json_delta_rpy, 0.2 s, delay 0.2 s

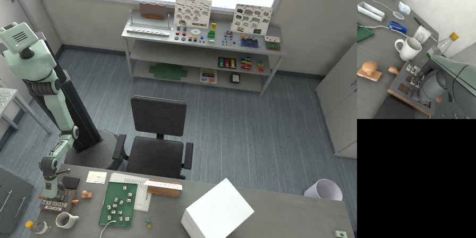R 496 -246 75, -8 7 -99, 72 -68 -10, 14, tips 19 34 149, 20 81 151, 8 52 90, -13 49 80. Base. Camera 1165 103 1500, -43 35 -84, 57 82 5

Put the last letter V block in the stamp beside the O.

{"arm": {"position": {"x": 29.6, "y": 22.1, "z": 17.0}, "rotation": {"roll": -0.3, "pitch": -0.1, "yaw": 0.6}}}
